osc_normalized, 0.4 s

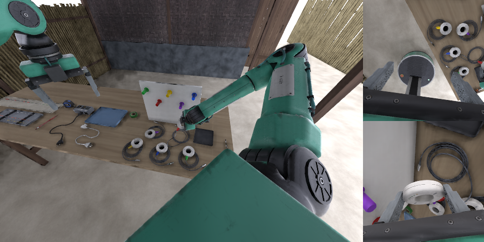R 522 -408 950, 58 -11 -80, -70 42 -57, 74. L 598 -5 1270, 0 0 -100, 0 -100 0, 110. Camera 119 -55 1497, 55 -46 -70, -64 -77 0

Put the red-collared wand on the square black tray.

[-0.210, -0.241, -0.126, 0.347, 0.033, -0.218, -0.16, 0.000, 0.001, 0.000, 0.000, 0.000, 0.000, -1.00]
